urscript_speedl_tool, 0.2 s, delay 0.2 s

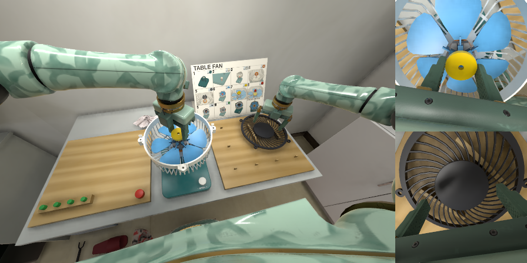R 344 494 427, 0 100 0, 90 0 -43, 110. L -67 356 268, 0 100 0, 84 0 -55, 48. Base. Camera 1367, 0 79 61, 100 0 0

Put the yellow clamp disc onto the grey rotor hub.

speedl(in_tool([0.000, 0.000, 0.000, 0.00, 0.00, 0.00]), a=5) # right
rq_move(0) # right
speedl(in_tool([-0.001, 0.001, 0.027, 0.00, 0.00, 0.00]), a=5) # left
rq_move(166) # left
set_base([0.000, 0.000, 0.00])
